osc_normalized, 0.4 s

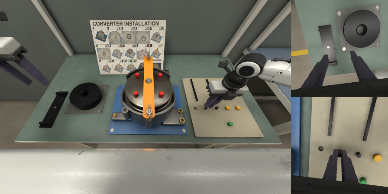R 401 -324 33, 0 0 -100, -1 -100 0, 10. L 425 437 192, 0 0 -100, -1 -100 0, 60. Base. Head 0 57. Camera 140 0 520, 54 0 -84, 0 -100 0

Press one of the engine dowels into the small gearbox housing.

[-0.052, 0.231, 0.466, 0.000, 0.000, 0.000, 1.00, 0.000, 0.000, 0.000, 0.000, 0.000, 0.000, 0.06, 0.000, 0.000, 0.000, 0.000, 0.000]
